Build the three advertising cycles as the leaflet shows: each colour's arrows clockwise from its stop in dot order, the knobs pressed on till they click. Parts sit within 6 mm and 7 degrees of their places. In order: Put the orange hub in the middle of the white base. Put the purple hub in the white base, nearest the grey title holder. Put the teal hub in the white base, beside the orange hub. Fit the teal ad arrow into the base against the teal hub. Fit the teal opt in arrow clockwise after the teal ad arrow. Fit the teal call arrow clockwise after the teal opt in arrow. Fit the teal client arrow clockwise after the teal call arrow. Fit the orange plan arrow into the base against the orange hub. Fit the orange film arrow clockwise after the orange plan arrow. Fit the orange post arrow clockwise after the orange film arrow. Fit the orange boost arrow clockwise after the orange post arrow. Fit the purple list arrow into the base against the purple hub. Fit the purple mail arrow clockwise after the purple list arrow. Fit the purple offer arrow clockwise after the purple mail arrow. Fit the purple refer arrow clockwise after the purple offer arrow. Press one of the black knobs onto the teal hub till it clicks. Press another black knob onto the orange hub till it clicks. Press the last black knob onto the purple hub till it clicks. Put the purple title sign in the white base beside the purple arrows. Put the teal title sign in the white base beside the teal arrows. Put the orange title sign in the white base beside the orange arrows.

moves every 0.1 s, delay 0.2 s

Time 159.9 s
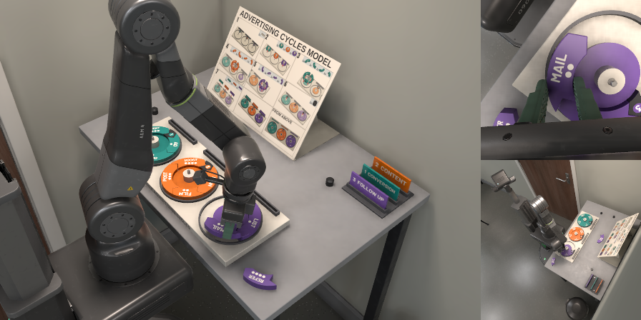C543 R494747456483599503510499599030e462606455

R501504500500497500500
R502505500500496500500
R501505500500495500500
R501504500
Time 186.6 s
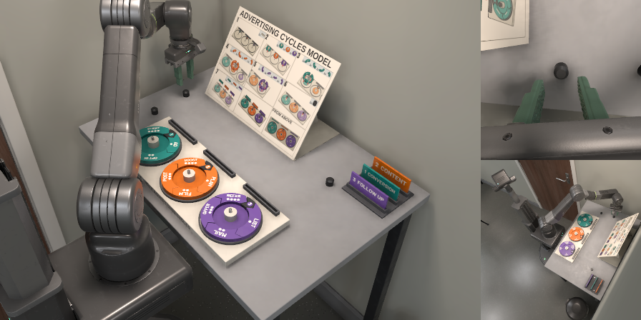C543 R457745609500600500437500422039e437644529

R500514499
R500520498
R500521498
R500518498
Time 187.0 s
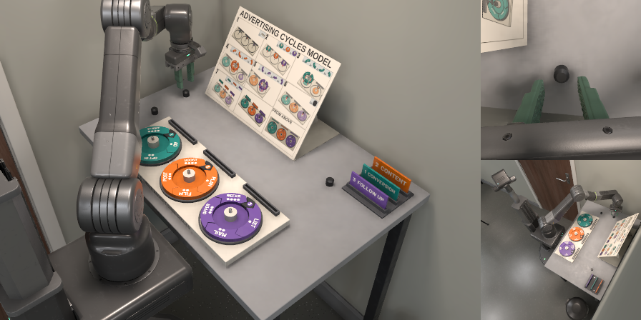C543 R457749609500600500437500422039e437646530

R500513499
R500508499
R500503499
R500500499
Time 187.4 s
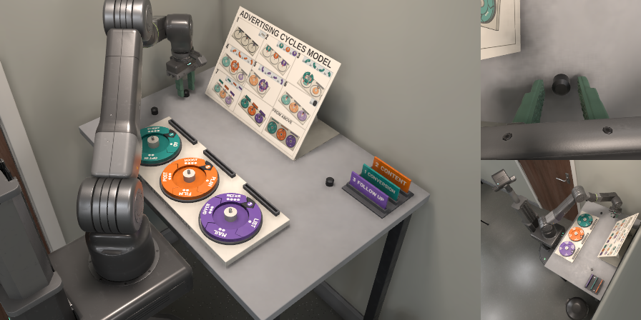C543 R457757609500600499437500422039e437649532

R500499499501500500461
hold
hold
hold
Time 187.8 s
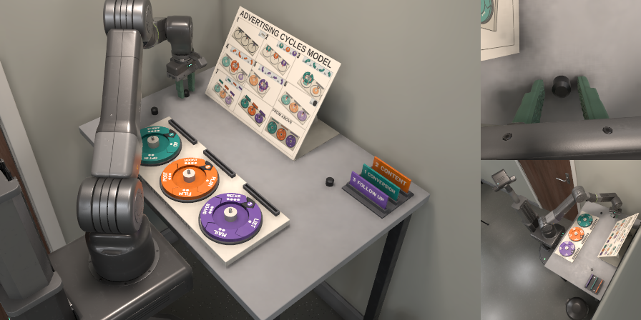C543 R457758609500600500437500422037e437650533

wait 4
R500489499
R499478497
R498465490
R495460481
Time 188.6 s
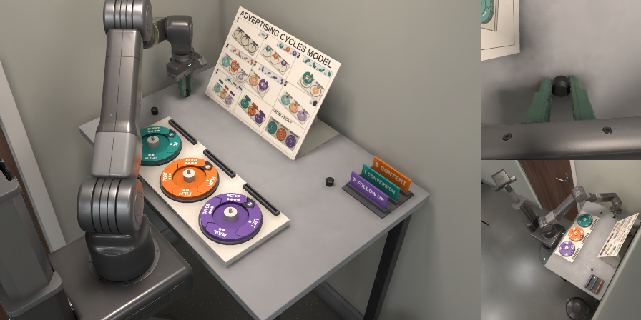C543 R457756609500600500437500422021e437649532

R492466467
R489479454
R487491447
R486497445
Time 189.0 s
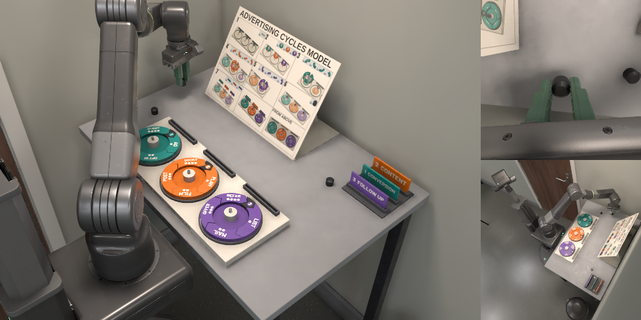C543 R455742602500600501438501422021e436637523

R487499444
R487499444
R486499445
R486499445
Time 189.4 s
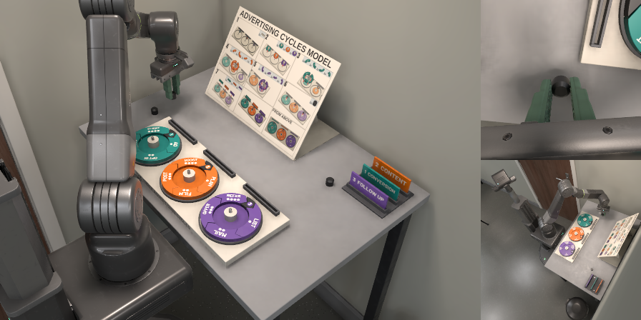C543 R449740579500600501438501422021e433623507

R487499446
R488499447
R489499454
R491499463
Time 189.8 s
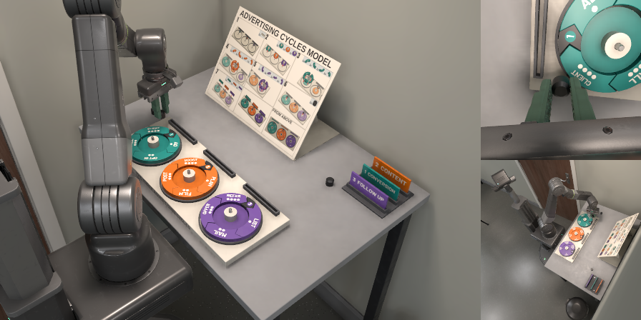C543 R444740556501600501437501422021e431614492

R494500475
R497500485
R499500493
hold
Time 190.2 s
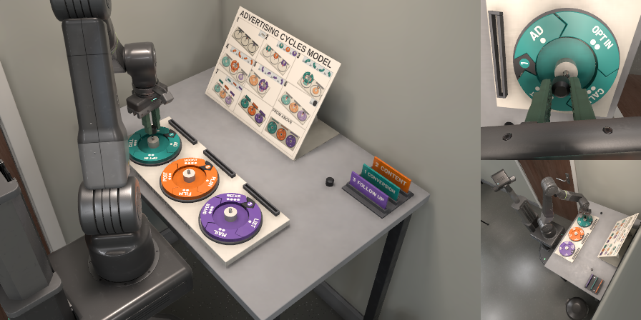C543 R440740540501600501437501422021e429609482

hold
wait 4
R501500500
hold
hold
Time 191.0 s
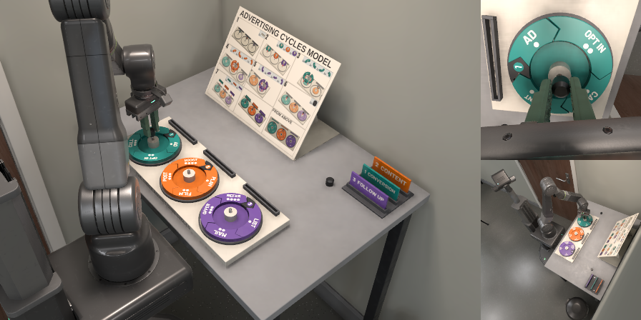C543 R439740538500600500437500422021e429609481

hold
R500502499
R501504499
R501507499
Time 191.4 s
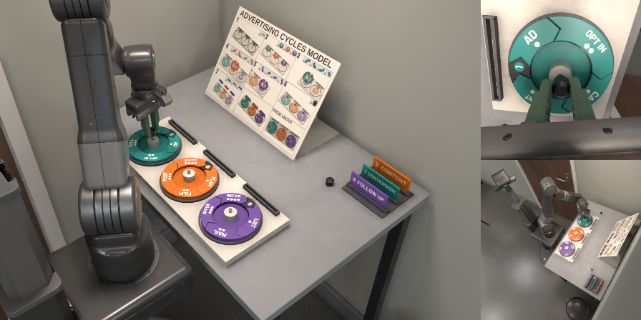C543 R440740538500600500437500422021e429609481

R501510499
R500510499
R500509499
R500507499
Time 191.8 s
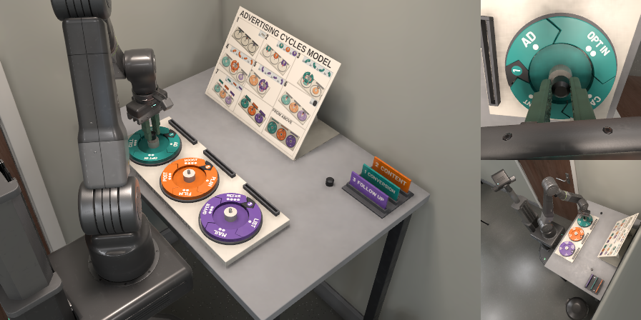C543 R440744538500600500437500422021e429610484

R501509499
hold
hold
R501503499
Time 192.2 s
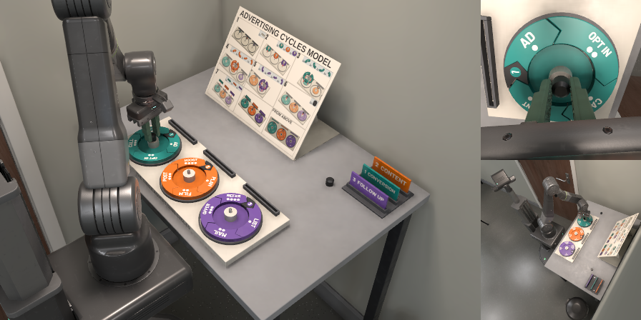C543 R440744538500600501438501422021e429611486

R500498499
hold
R500497498
hold
hold
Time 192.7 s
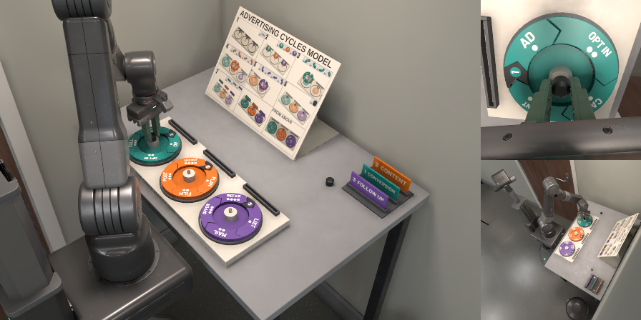C543 R440744538500600500437501422021e429611485

R501497499500500500513
hold
hold
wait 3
R500495499
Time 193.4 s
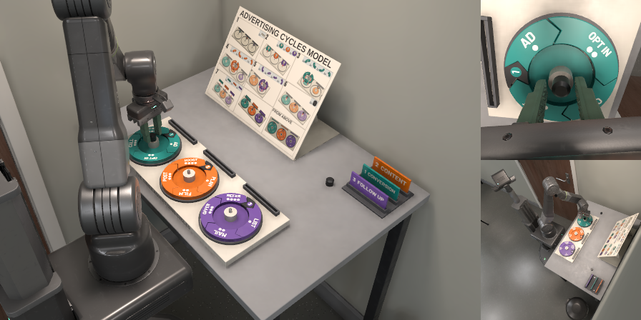C543 R440744538500600500437501422034e429610485

R500486499
R499483504
R499490513
R497497527500500500506
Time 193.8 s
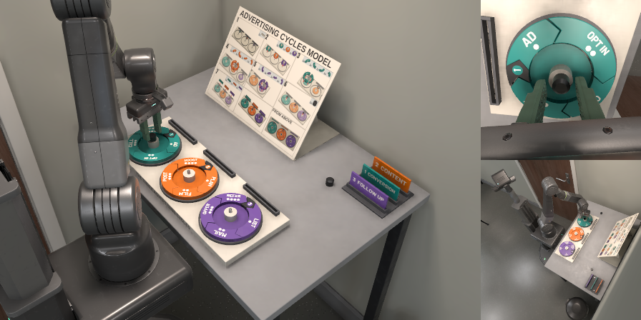C543 R440741538501600500437500422034e429609482

R495500544
R494500555
R493500559
R493504559
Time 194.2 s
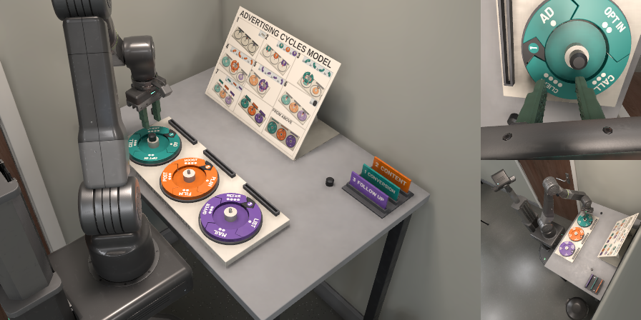C543 R438739550501600500437501422034e428612488

R493513559
R495517550500500501500
R496515534
R498508518
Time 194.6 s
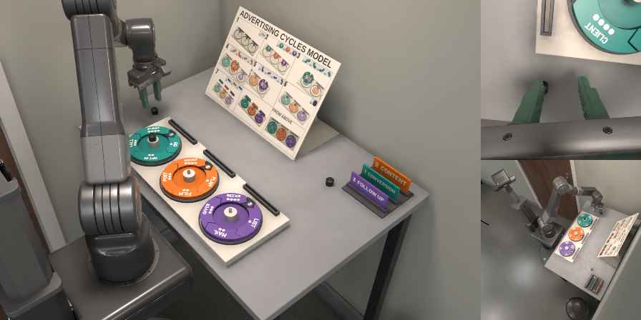C543 R435741575501600500437500422040e426622506

R499502506
R500500500
hold
hold
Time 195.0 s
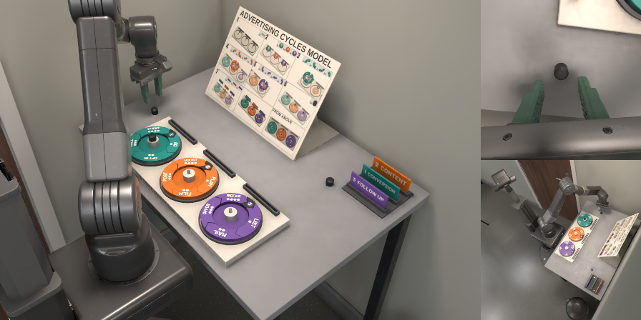C543 R434746586500600499437499422040e426629514

R500506499
R500513499
R500520499
R500521499
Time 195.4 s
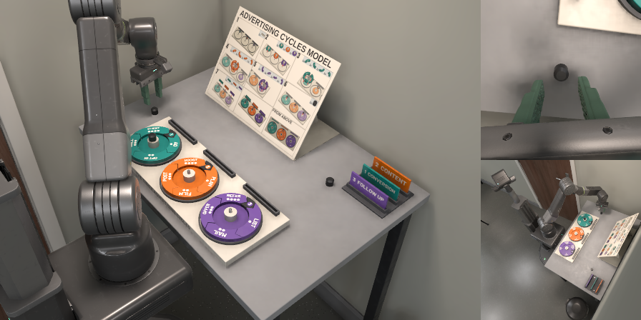C543 R434748586500600500437500422040e426629514

R500519499
R500513499
R500508499
R500503499
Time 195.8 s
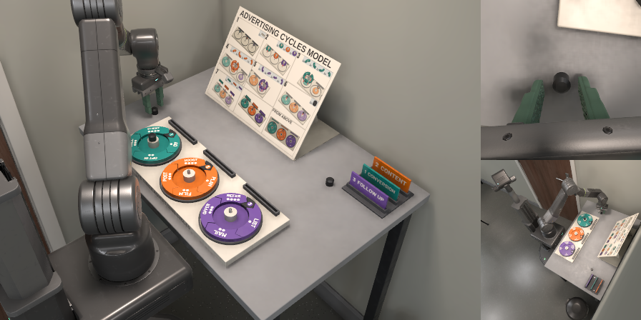C543 R434756586500600500437500422040e425633518

hold
R500499499501500500460
hold
hold
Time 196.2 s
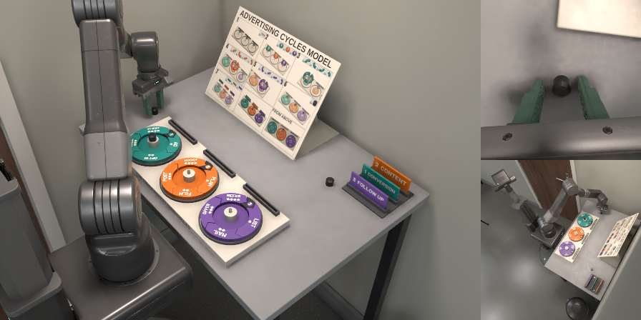C543 R434758586500600500437500422040e425634520

hold
hold
hold
hold
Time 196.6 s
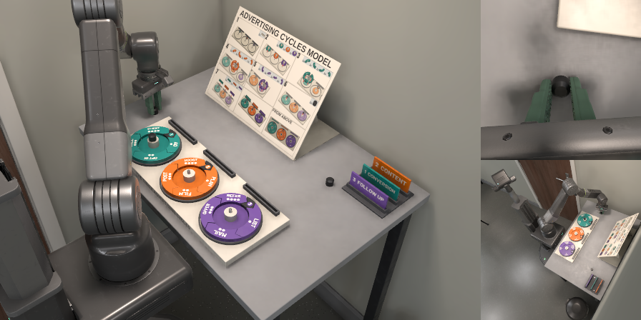C543 R434758586500600500437500422021e425634519

hold
R500490499
R501479498
R504465491
R507460481
R513467466
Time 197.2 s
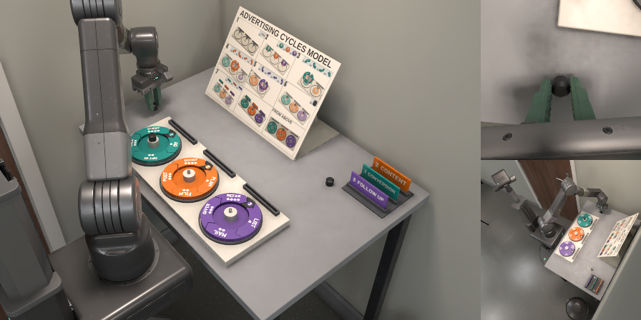C543 R434752585500600500437500422021e425632517

R518481454
R521491448
R522497446
R522499446
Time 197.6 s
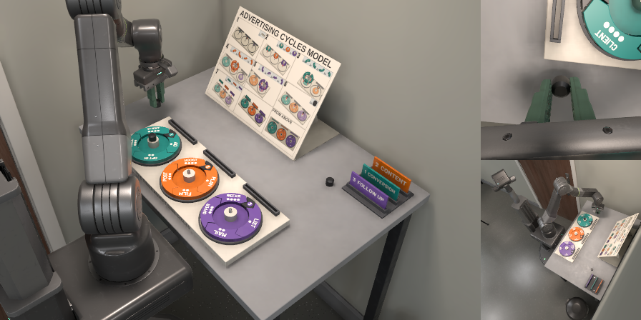C543 R440740570500600501437500422021e429621504

R522500446
R522500446
R522499445
R522499445
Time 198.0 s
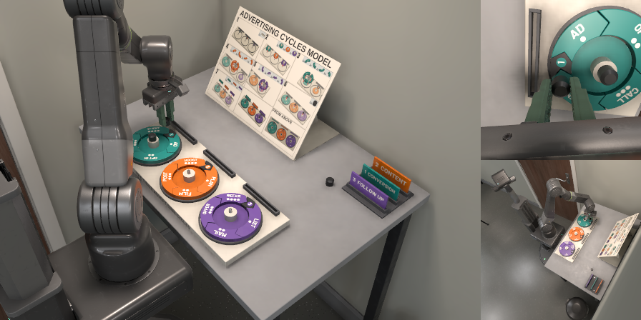C543 R450740548500600501437500422021e433613490

R522500446
R522500447
R521499449
R519499455
